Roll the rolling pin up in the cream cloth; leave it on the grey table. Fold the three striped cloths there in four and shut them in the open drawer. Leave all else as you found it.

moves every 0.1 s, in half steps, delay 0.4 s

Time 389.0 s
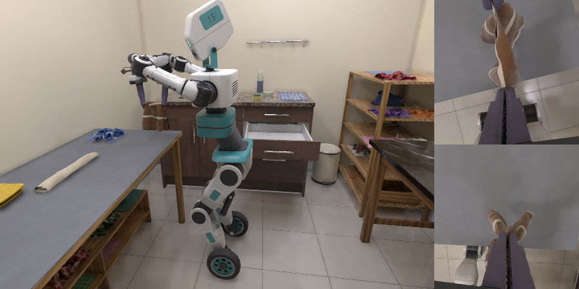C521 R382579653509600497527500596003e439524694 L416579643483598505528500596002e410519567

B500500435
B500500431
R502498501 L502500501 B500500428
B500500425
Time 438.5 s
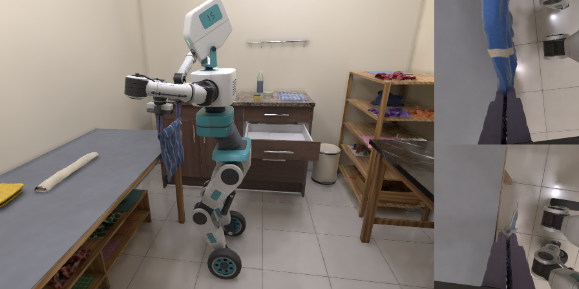C521 R431611663491600502598510484003e465506722 L418611584491600501598509484003e419534508

R433522511501500508500e475560521 L433522511501500508500
R430512511e479558519 L430514511502500507500
R429506513501500506500e483552515 L430506511502500507500
R429502513502500507500e485538509 L430500511502500507500
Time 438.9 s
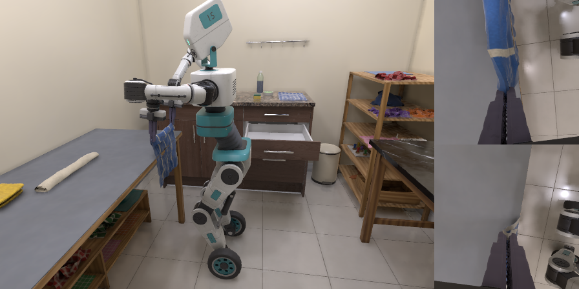C521 R419619665486599502598514484003e458509719 L406619586487599502598513484003e417538510

R428498514501500508500e484520495 L426496513501500506500
R424496512501500508500 L423496513501500506500
R420496514 L420496514501500508500
R419496512501500506500 L419496512501500508500
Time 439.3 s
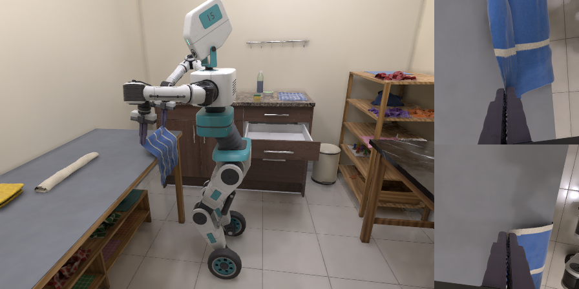C521 R403622668482598503597518484003e453522723 L390622588482598503597518484003e415541513

R419494512501500508500 L419494512502500507500
R420494514 L420494514502500507500
R420494514502500507500 L420494514499500507500e486502537
R423494513502500507500 L423496513499500507500e486498540
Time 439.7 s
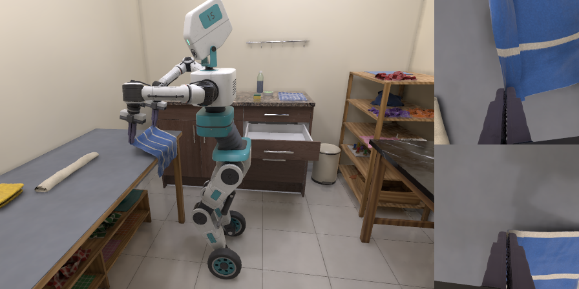C521 R386621671478598503596522484003e448525720 L373621591478597503596522484003e412541518

R430496511501500506500 L430494511501500506500
R434494509501500506500 L436494510502500507500
R441496510501500506500 L441496510
R449496510501500506500 L448498507
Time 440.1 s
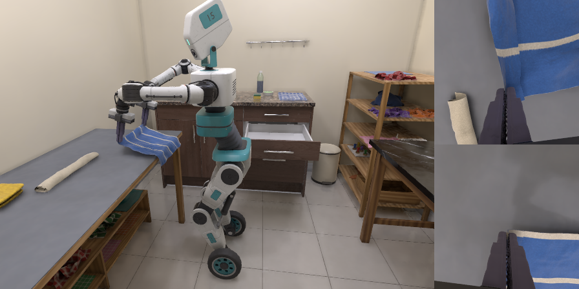C521 R371620673475597504595526485003e443529715 L358620594475597504595525484003e409543525

R458496508 L458496508500500503500
R468498505500500503500 L467496507501500506500
R480498502 L480498502
L494500501
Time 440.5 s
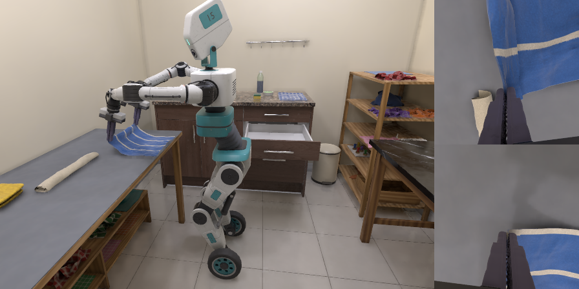C521 R355619676471596505595529485003e437533709 L342619596472596505595529484003e407544533

R500500500500500503500
hold
hold
hold
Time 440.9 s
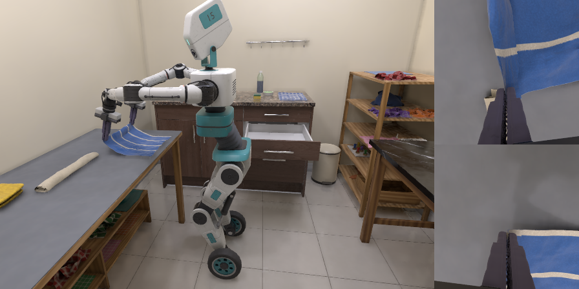C521 R349619677470595505594530485003e435535706 L336619597470595505594531484003e406545537

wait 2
R517492498499500492500 L515494497499500492500
R534486496497500485500 L532486495497500485500
R544482496498500480500 L545482495498500480500
R552484495497500478500 L552484495497500478500e500482503
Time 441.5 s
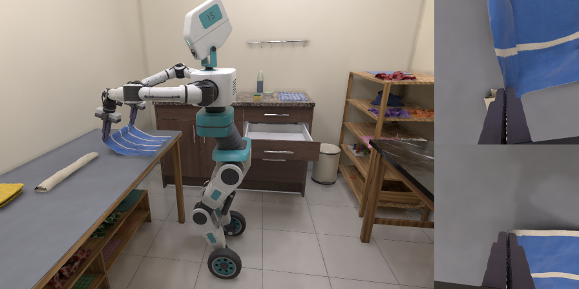C521 R349619677469595505594531485003e435535706 L336619597469595505594531484003e406545537

R553488494496500476500 L555488492496500476500
R556492493496500476500e503488500 L556490493495500478500
R559494493496500476500 L559494493496500476500
R562496493497500478500 L559496493496498476500
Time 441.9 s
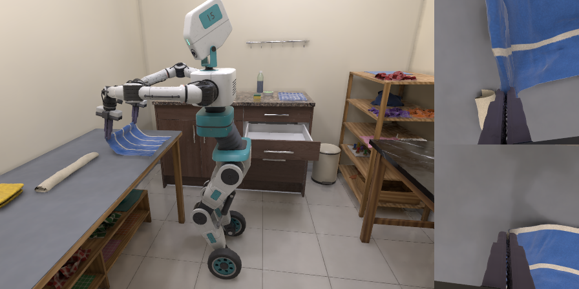C521 R354617676476597503596524485003e436534707 L341617596476597504596524484003e406544537

R562504496496500476500 L561504494496500476500
R562510496497500475500 L563510494496500476500
R562518496497500475500 L563516494496500476500
R561522494497500478500 L561522494496500476500
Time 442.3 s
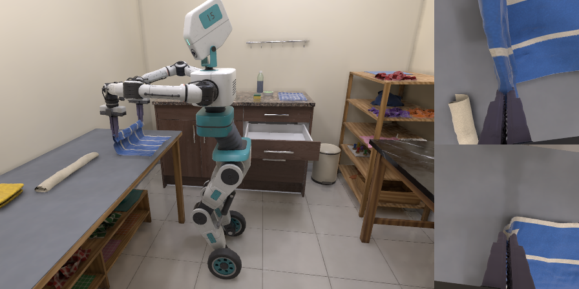C521 R366614675493600501598507484003e437531707 L353614595493600501598507484003e406542537

R558528495496500479500 L558530495496500479500e500516497
R555536495496500479500 L555536495496500479500e499518502
R551542494498500480500 L551540494498500480500e498522503
R547544496498500483500 L545544495498500483500
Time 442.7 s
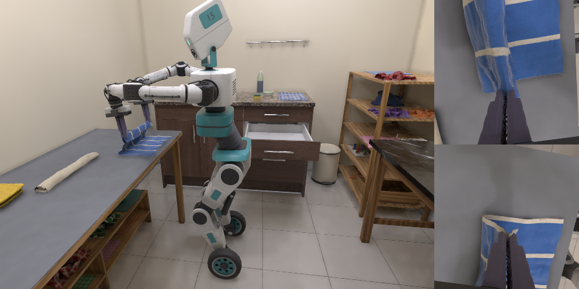C521 R381616674513599498598487484003e437533709 L368616594513599498598487484003e406544536

R541542497497500485500 L541544497498500486500
R535542497497500488500 L535542497497500488500
R527540498497500490500 L527540498497500490500
R518536499498500493500 L520536498499500492500
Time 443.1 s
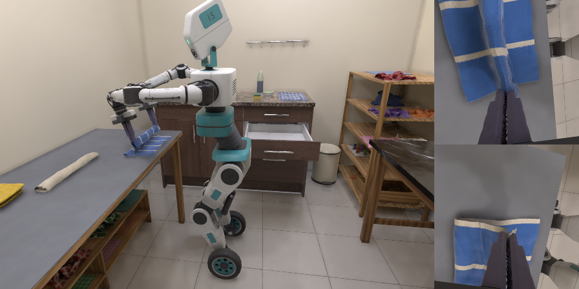C521 R394624672528596496595472485003e437537711 L381623592528596495595472485003e406548536

R510528500 L508528499
R503522500 L502522501500500500500
R498518499502500501500 L499518502
R497516500 L498516499500500503500
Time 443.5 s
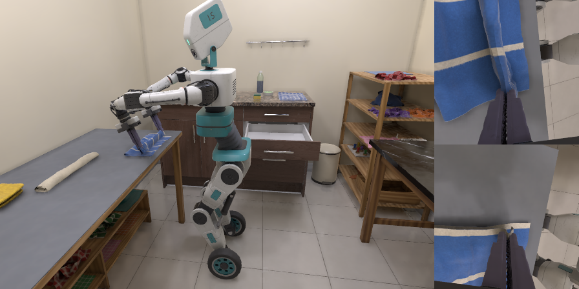C521 R401632672536593494592463485003e437543711 L388632592536593494592463485003e406554536

R497512500500500503500 L498512499
R497508500502500504500 L497508500500500503500
R498506503502500507500 L496504502501500508500
R497504500503500512500 L497504500502500514500
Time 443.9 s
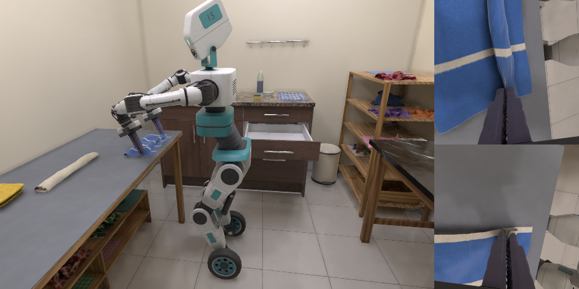C521 R403638672538592494591461486003e436546711 L389638592539592494591461485003e406557537

R499504502502500520500 L498504499502500520500
R498504503503500525500 L497504500504500524500e506478467
R496504502505500527500 L497504500505500527500
R497504500505500527500 L497502500505500527500
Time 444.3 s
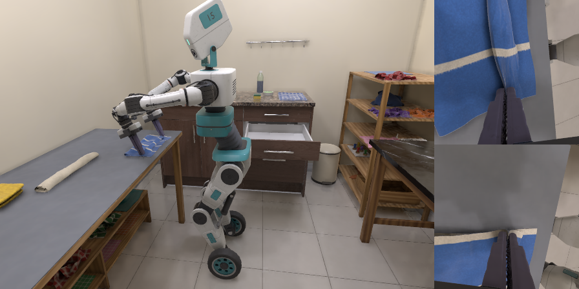C521 R402640672535593495592464485003e436546711 L389640592535593494592464485003e406558536

R497502500504500524500 L498502499504500524500
R500500500504500518500 L498502499504500518500
R500500500501500511500 L498502499503500510500
hold
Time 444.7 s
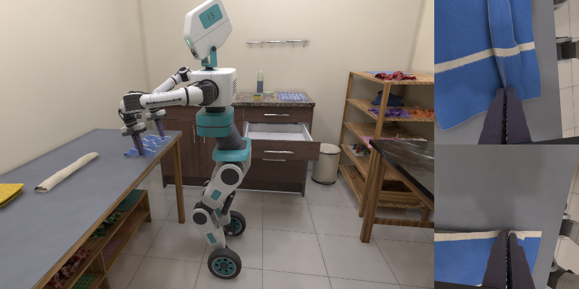C521 R402641672519598497597481484003e441541717 L389641592519598497597481484003e408554529

hold
R499504502502500504500 L500504500501500506500
R500506500501500508506 L500506500500500510506
R503504500 L503506500
